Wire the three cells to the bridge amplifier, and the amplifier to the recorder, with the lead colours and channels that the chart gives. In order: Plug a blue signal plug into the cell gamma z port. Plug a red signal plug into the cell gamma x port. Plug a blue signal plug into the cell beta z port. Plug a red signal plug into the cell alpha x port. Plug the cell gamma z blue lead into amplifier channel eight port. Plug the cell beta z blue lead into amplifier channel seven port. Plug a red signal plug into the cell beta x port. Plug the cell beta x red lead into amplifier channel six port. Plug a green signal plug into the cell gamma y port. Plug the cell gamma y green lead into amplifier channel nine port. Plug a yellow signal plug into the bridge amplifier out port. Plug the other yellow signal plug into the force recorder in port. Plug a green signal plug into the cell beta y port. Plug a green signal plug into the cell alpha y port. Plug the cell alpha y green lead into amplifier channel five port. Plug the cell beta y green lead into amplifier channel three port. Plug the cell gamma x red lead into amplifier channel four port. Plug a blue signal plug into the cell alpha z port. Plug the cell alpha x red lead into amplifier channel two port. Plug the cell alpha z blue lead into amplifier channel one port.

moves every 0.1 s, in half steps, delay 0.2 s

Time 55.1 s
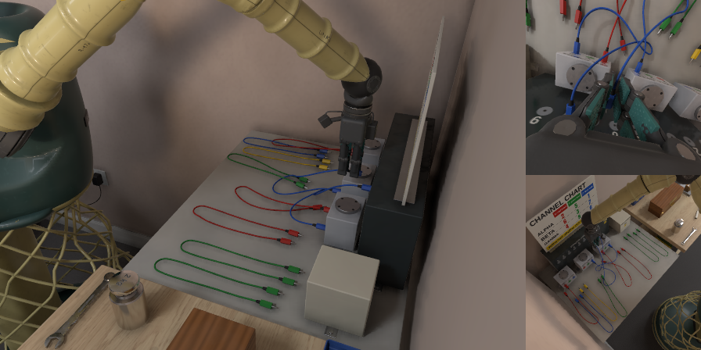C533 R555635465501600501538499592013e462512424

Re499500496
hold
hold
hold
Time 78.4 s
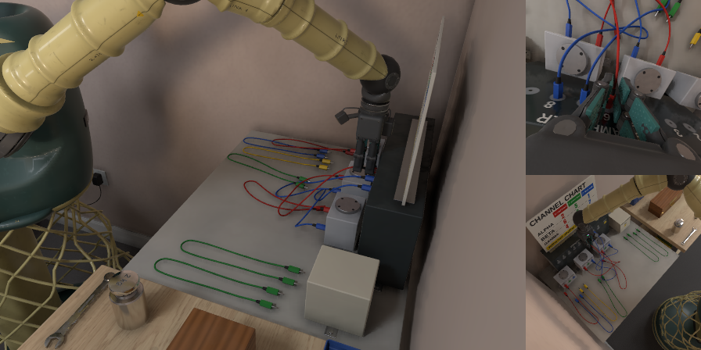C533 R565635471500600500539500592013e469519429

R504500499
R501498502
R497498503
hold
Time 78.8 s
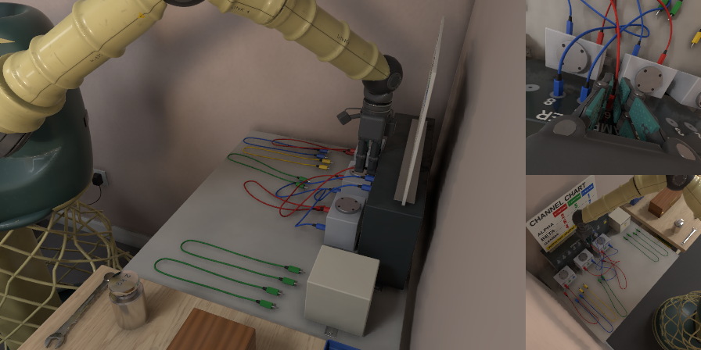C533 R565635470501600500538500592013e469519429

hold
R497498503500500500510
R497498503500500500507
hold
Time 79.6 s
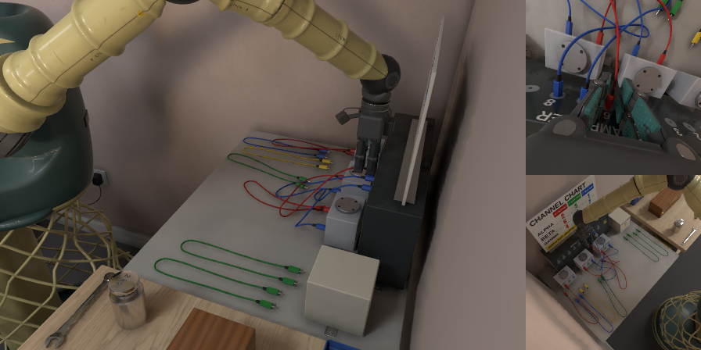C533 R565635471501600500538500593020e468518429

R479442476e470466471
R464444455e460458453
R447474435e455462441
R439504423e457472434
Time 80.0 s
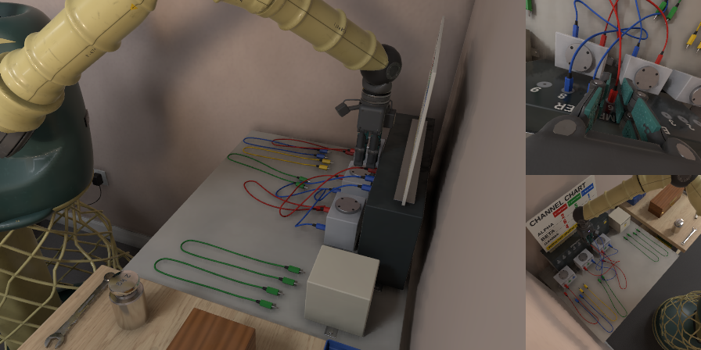C533 R563627468501600500538500593020e465514426

R437520420e458478433
R437522420e458480436
R435522421498498501500e458484439
R435522421e459486440
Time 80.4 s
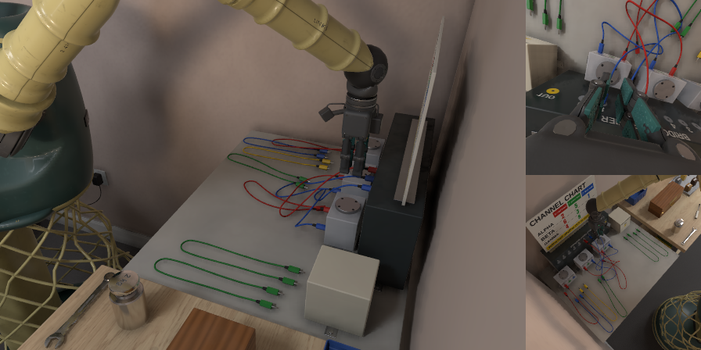C533 R549626451502600500538499593020e453506409

R435522421e456488440
R437522420
R438522421
R437522420
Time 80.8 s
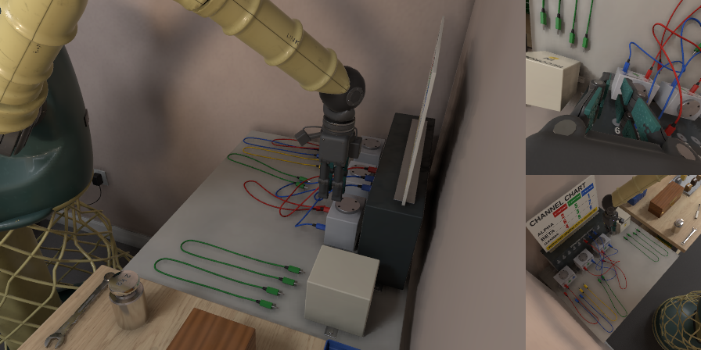C533 R537631436502600500537499593020e445504399

R436522423e453496443
R438522424498498501500
R444528429
R455534444
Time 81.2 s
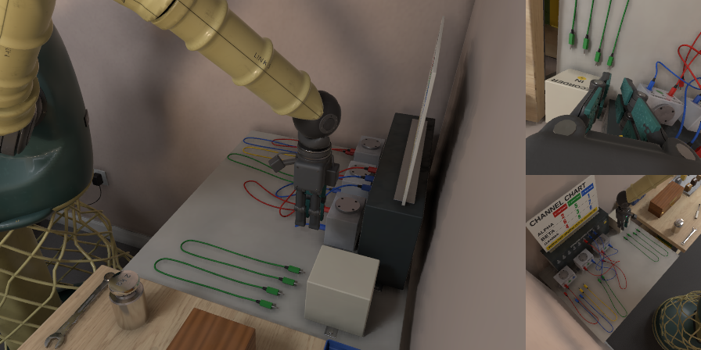C533 R523636419502600500537499593020e435503387

R475536471
R491530489e509512495
R499516498
hold
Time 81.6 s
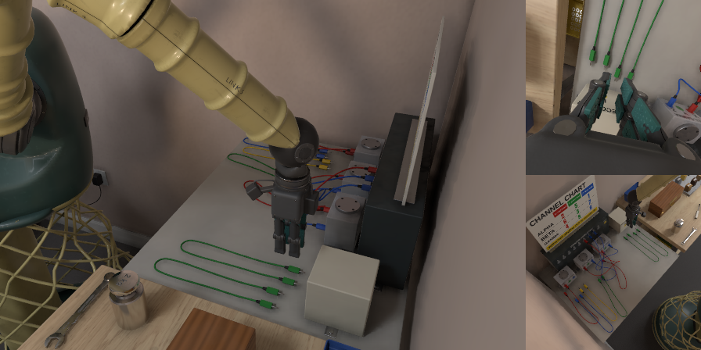C533 R514644407501600500536499593020e430504380

hold
R500498503
hold
hold
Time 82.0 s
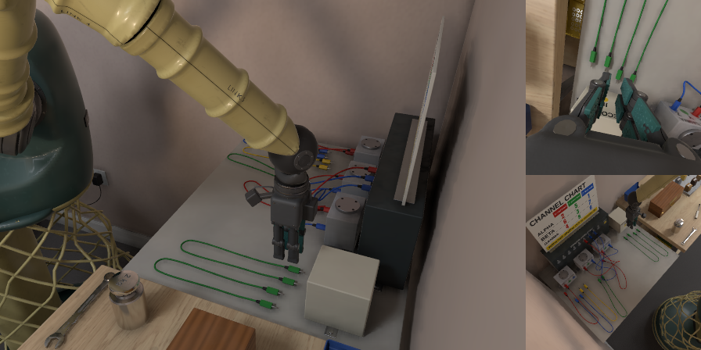C533 R513645407501600500536500593020e431505379

R501500502
hold
hold
hold
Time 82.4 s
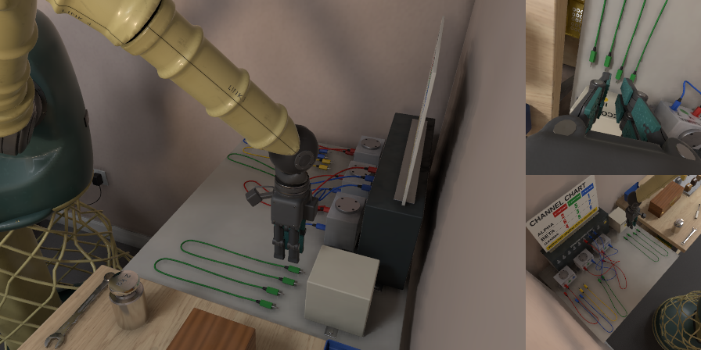C533 R514645407501600500536500593020e431505380

hold
R495512507
R492526512500502500500
R487546519
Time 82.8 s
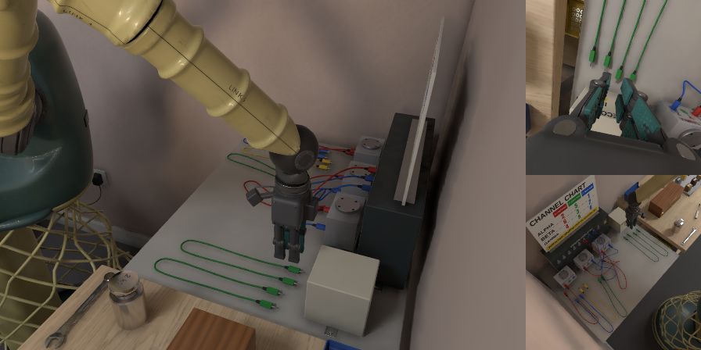C533 R514646407501600500536500593020e432505380

R485560523500504500500e537514521
R486572520e544522520
R489574515e548528519
R495562507
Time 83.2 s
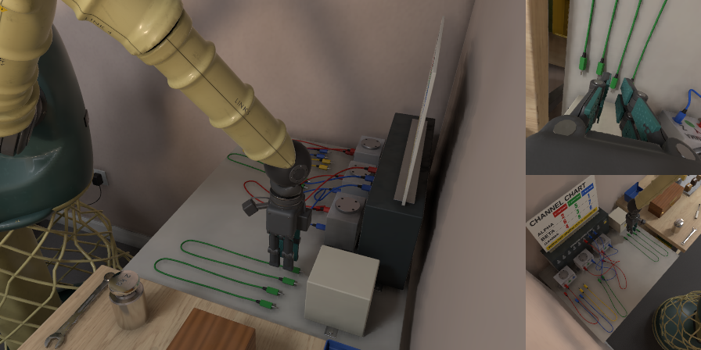C533 R511656411501600500539500592020e437507383

R500546503
R498532501
R497520500
R497508500
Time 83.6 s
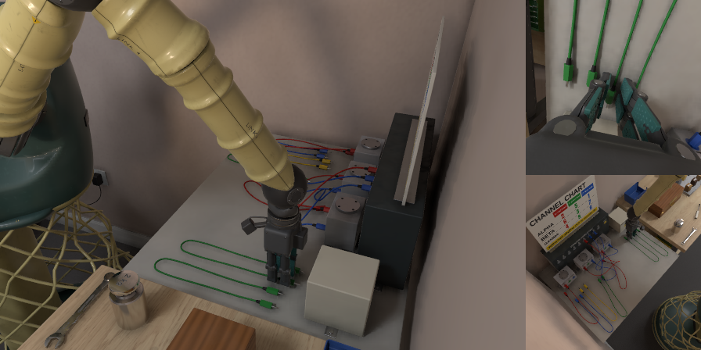C533 R511669412500600500539500592020e446512387

R498502501
hold
hold
R500498500500500500480
hold
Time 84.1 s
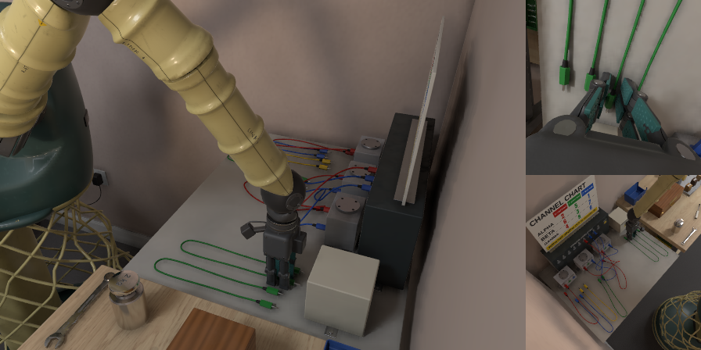C533 R510671412501600500539500592020e448514388

hold
hold
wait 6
R497484500
R498464501
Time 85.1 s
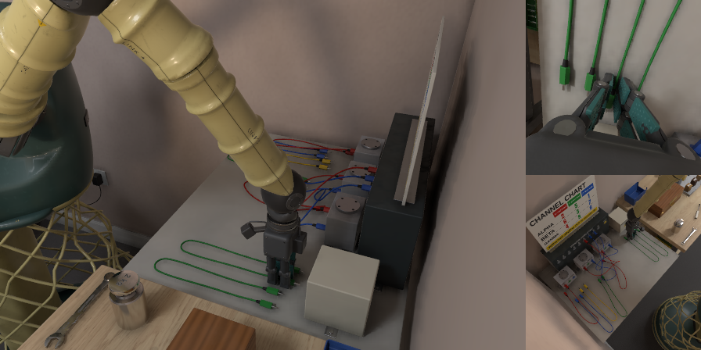C533 R510671412501600500539500592013e448514388

R503442513e467472492
R508430528e467470499
R520438551e487472522
R530456575500500500500e510482542
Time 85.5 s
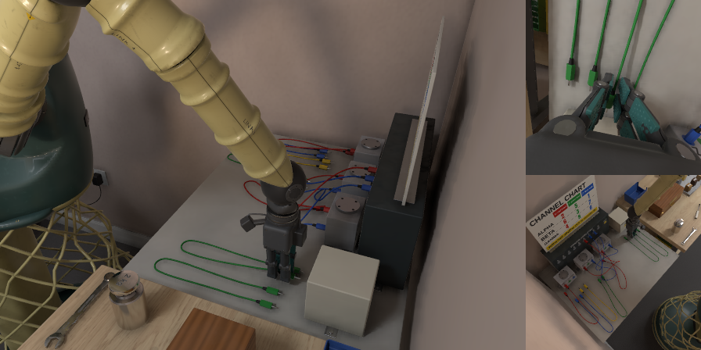C533 R511664413501600500538500592013e444510387

R534468589e523490551
R536472591e524492553
R534470589e524494553
R533472588e523496551
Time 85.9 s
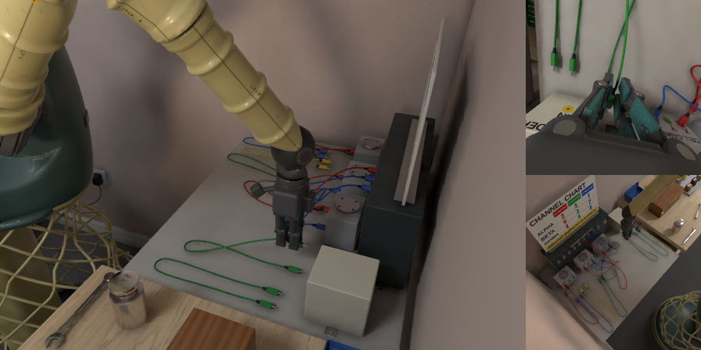C533 R516654427501600499539500592013e444506395

R534470589e523496551
R533476588e526500552
R529504577e534512552
R524538561e543528547
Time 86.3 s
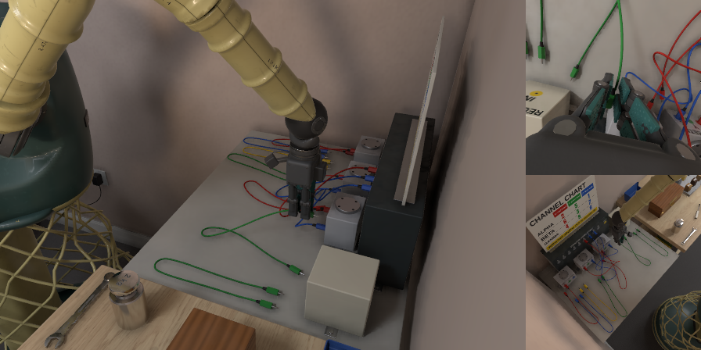C533 R524647446501600499539500592013e449504407

R514564535e544536536
R505576512e541538523
R500562500
R499542498
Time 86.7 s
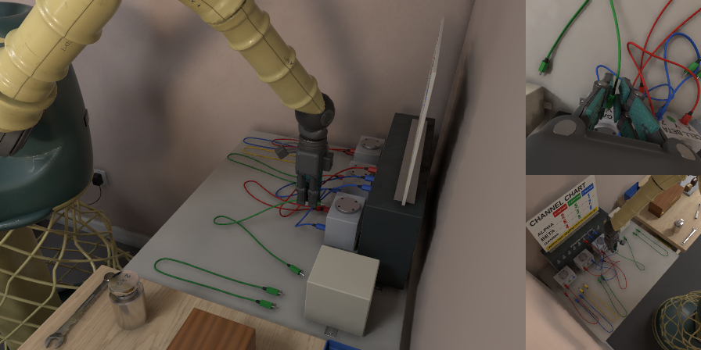C533 R529654459500600499539501592013e458509417

R499518498
hold
hold
hold
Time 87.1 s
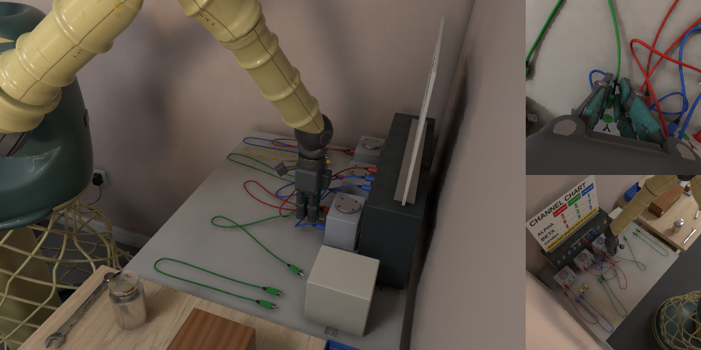C533 R530663459501600500539500592013e463514419

hold
R504500502
R508500503
R511500504
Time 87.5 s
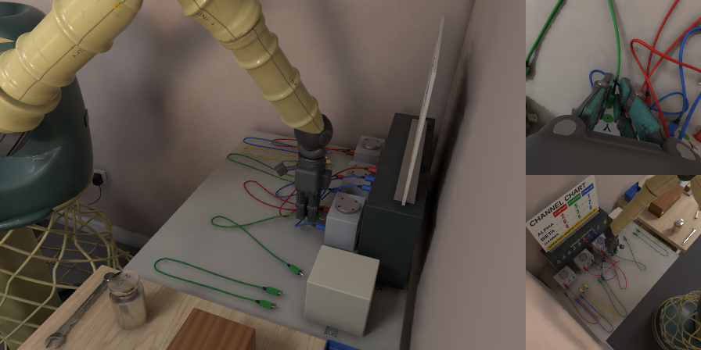C533 R530663459501600500539500592013e463514419

R510500502
R510500502
R510500499
R510500497
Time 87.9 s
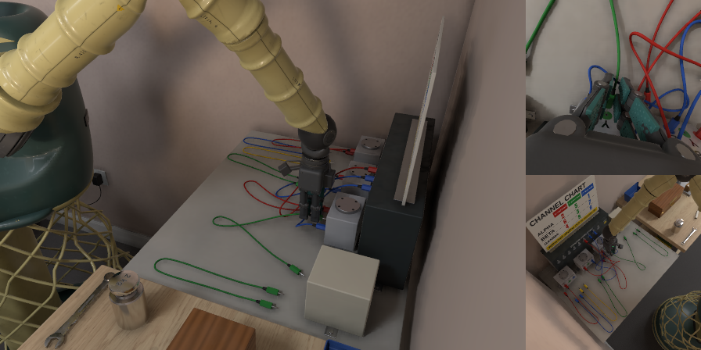C533 R532663459501600500539500592013e464515420

R510498497
R510498497
R512500495
R513500494
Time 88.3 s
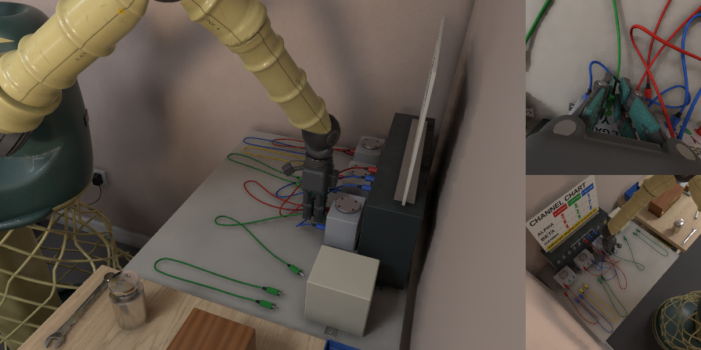C533 R534663459501600500538500592013e465516419

R515500495
R516500494
R518500493
hold
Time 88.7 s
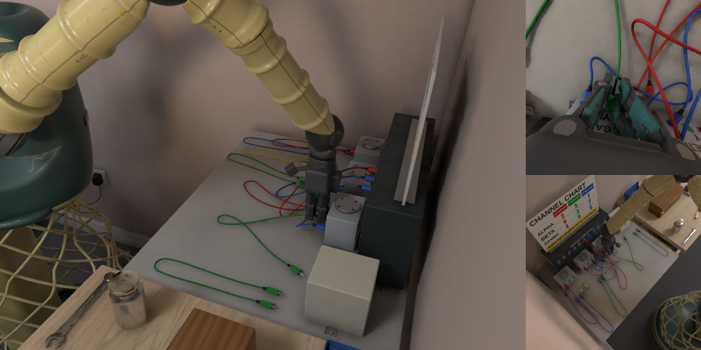C533 R536663458500600500539500592013e465518418

hold
R506500498
R500500500
R497500500
hold
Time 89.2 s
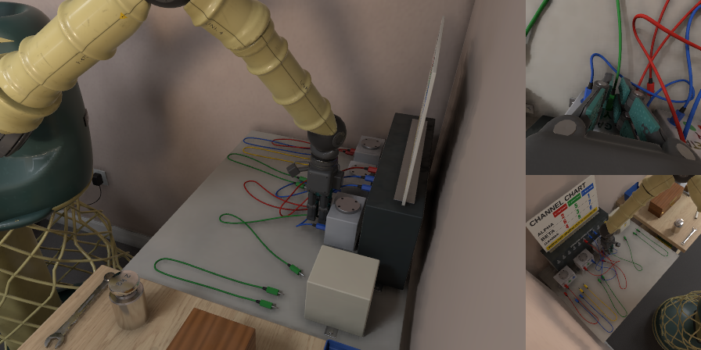C533 R536663458500600500538500592013e466518418

hold
R497498500500500500510
R497498500500500500507
hold
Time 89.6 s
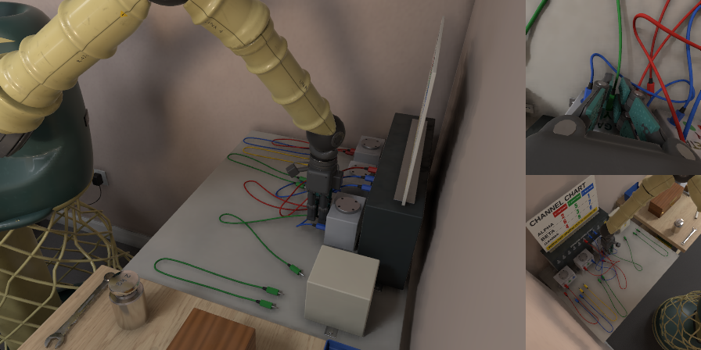C533 R536663458501600500538499592013e465517418

R500500503
R500494503
R500478500e491492492
R500456500e481480487
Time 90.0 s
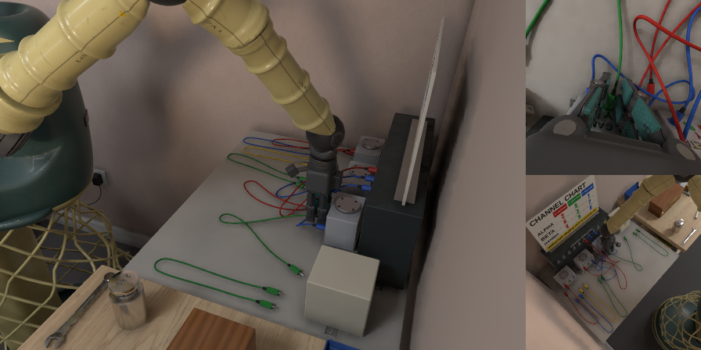C533 R536663458501600500538499592020e465517418

R498432501e469468485
R498414501e462460483
R498404501e457458481
R499402496e455458481
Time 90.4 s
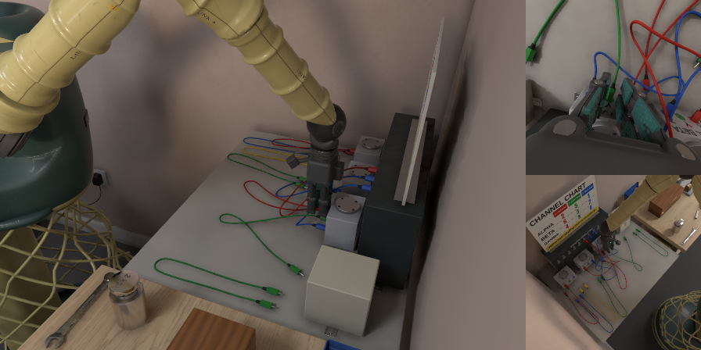C533 R536655458501600500538499592020e461513416

R493410485498504501500e454460477
R484436466498510501500
R473480441500518500500
R463518423500526500500
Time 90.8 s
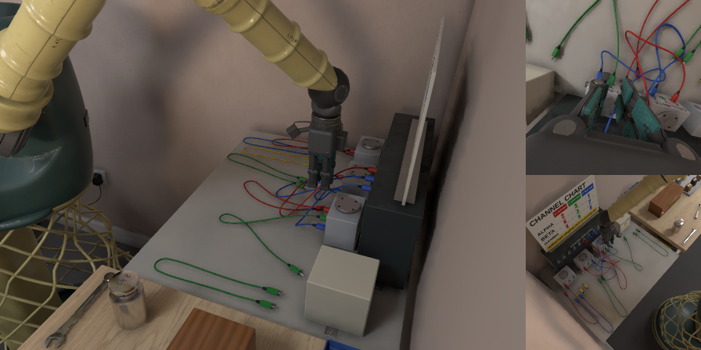C533 R535635457501600500539499592020e451504412

R458532415498528501500e473492465
R458534415498528501500
R460534416500526500500
R461532418500526500500
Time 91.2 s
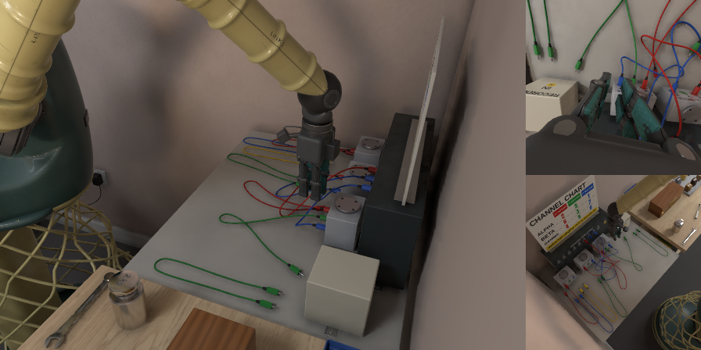C533 R528635442501600500554499584020e444500404

R462532422498526501500
R468526432498522501500e485500476
R477518451498516501500
R485512470500510500500
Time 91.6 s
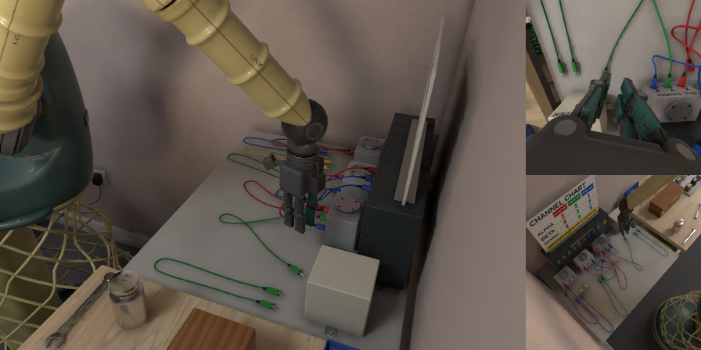C533 R519642424501600500570499572020e439499398

R492506488
hold
hold
R501510507
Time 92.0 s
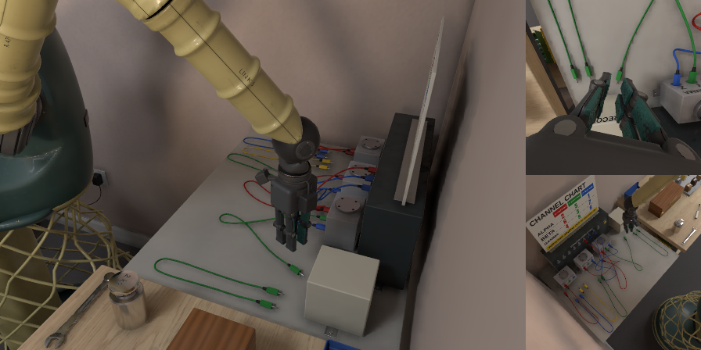C533 R516646416501600500575499566020e437499395

R499526514498498501500
R500546524498496501500
R501560528499494498500e544526523
R500570524
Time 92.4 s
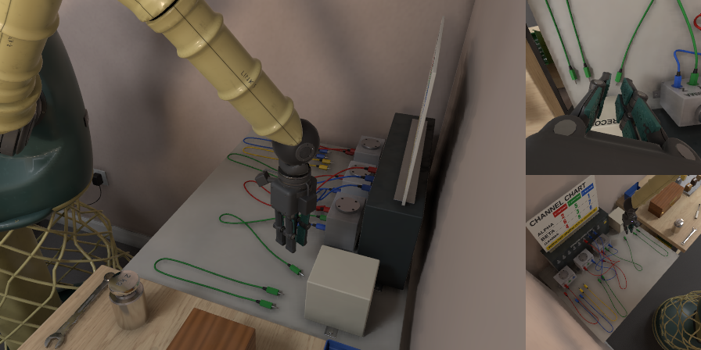C533 R516648418501600500575500566020e439500396

R497572515502498499500
R499562508
R500546503
R500530500
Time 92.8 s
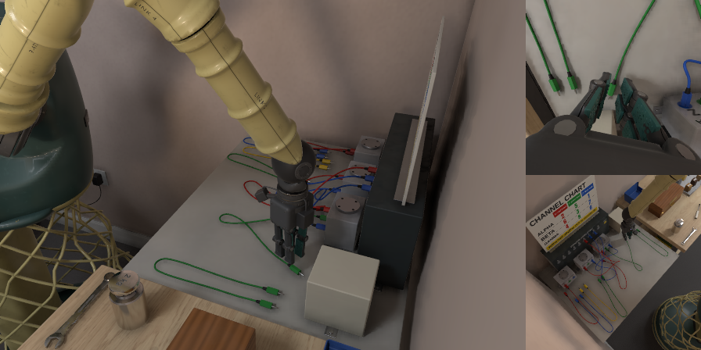C533 R516664423501600500573500569020e452509402

R497520500
R498510501
hold
hold
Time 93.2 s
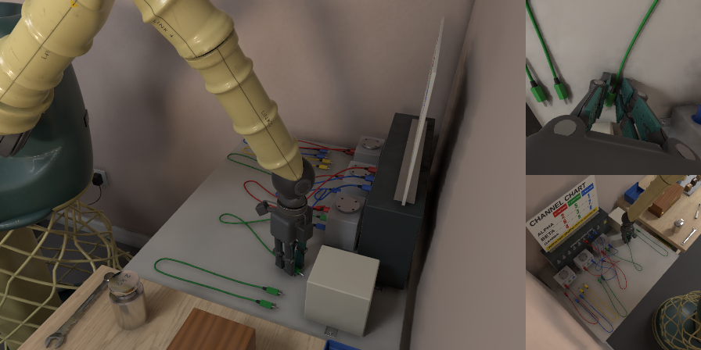C533 R516670423501600500573499569020e454511403

R500500500500500500480
hold
hold
R498498501
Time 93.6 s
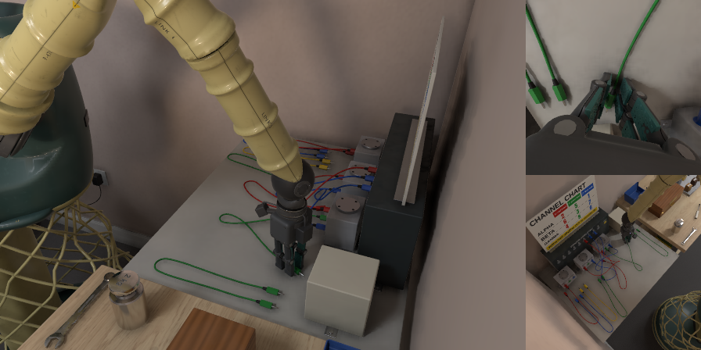C533 R516671423501600500573499569013e455512403

hold
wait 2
R500484500
R501466502e481484490
R509444508e471474488
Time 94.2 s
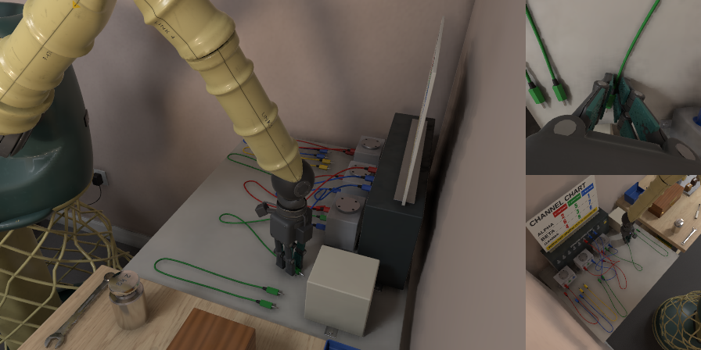C533 R516671423501600500573499569013e455512403

R519430516500498500500e469472492
R532430522498488501500e475480492
R543440529498478501500e489494491
R555448537500474500500e500504494
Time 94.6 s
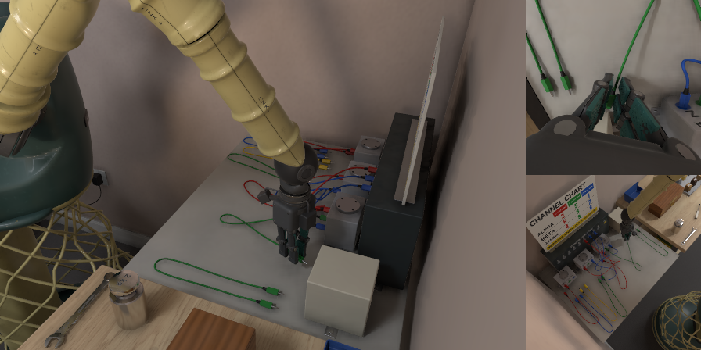C533 R518660424502600500572499569013e449506401

R563450543500474500500e510510499
R567448545500474500500
R569446546500472500500
R563452543502474499500
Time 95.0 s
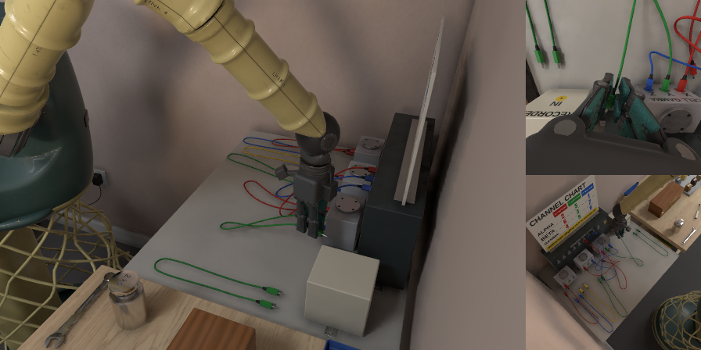C533 R531647432501600499557500582013e450507401

R557458538502478499500
R542468530502484499500
R528478521500488500500
R513490510
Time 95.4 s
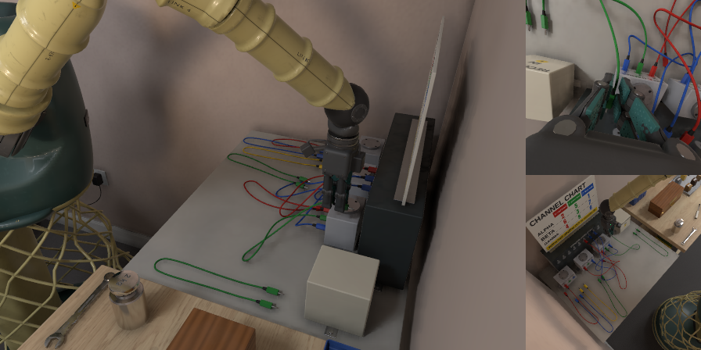C533 R543638440501600500543500590013e453510403

hold
hold
R497498500
R498498501e499502493
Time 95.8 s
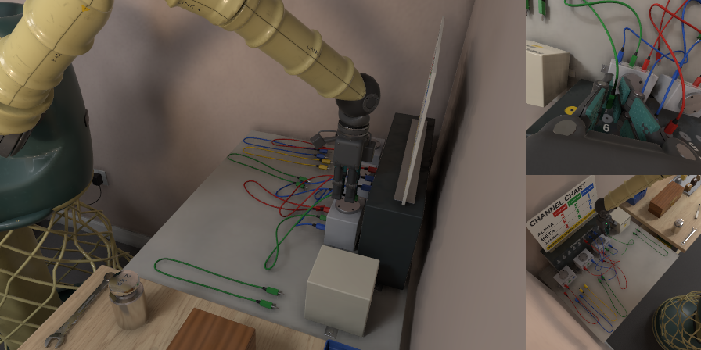C533 R547635442501600500538500592013e455511405

R503498503
R508500503
R510500502
R511498501
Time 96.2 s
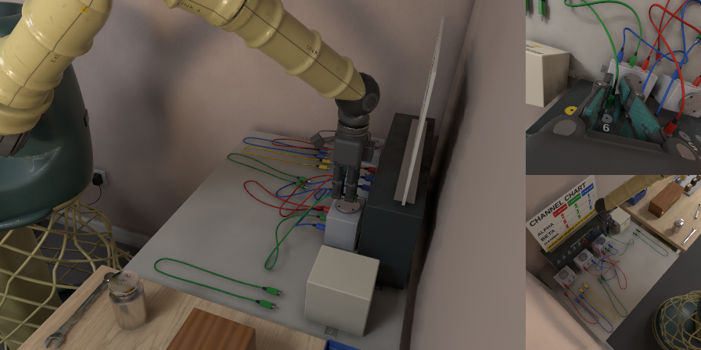C533 R547635443501600500538500592013e455511404

R510498499
R510498499
R510500499
R510498497
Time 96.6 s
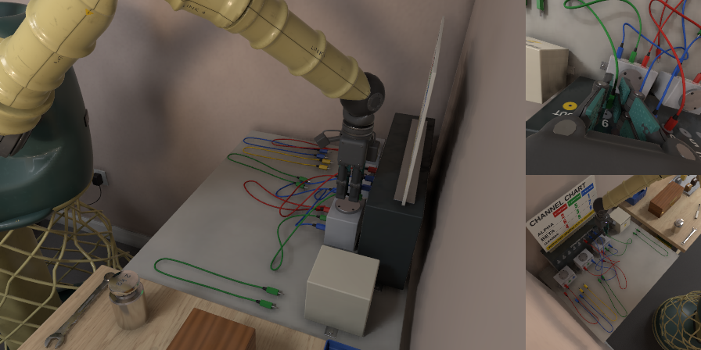C533 R550635443501600500538500592013e456512404

R510498497
R512498495
R513498494
R512498495
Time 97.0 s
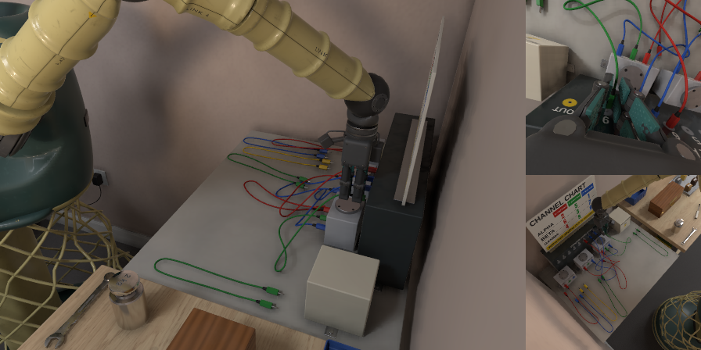C533 R552635442500600500538500592013e457514405

R515498495
R516498494
R516500494499500496500
hold
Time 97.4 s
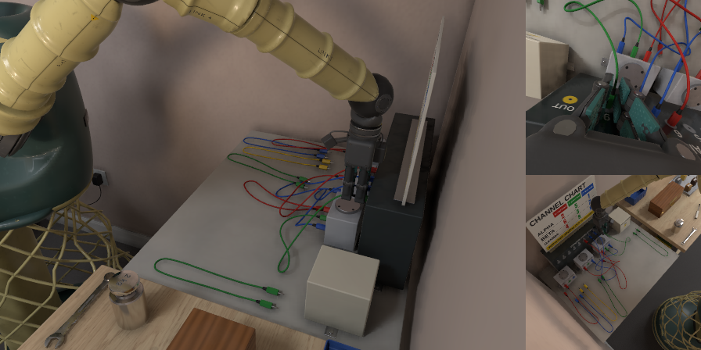C533 R553635441499600500538500592013e458515405

R504498499
R500498500
R497498503
hold
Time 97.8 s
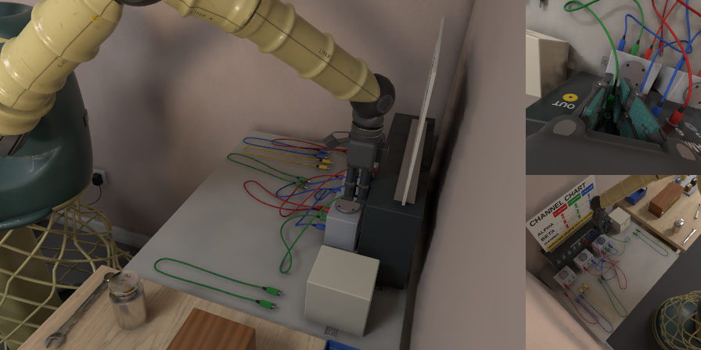C533 R554635441500600500538500592013e458514405

hold
R497498503500500500510
R496498501500500500507
hold
